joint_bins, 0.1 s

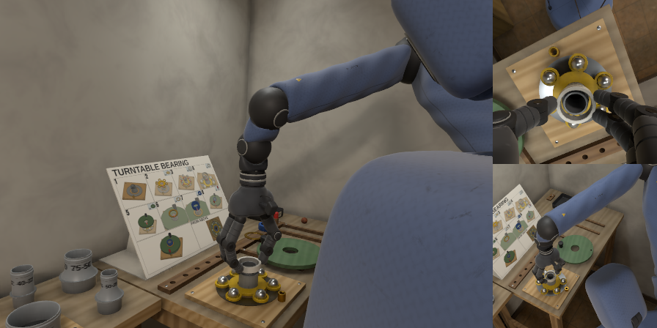R joints 127 12 -104 123 -65 28 102, 524 96 85, -1 0 -100, -18 98 0, 50, tips 0 -36 176, 15 36 178, -15 36 178. Torso joints 491. Base. Camera -158 345 417, 94 -32 -15, -32 -95 4

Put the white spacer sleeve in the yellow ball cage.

127 127 126 129 130 125 129 59 128 128 128 128 128 128 128 128 128 128 128 128 128
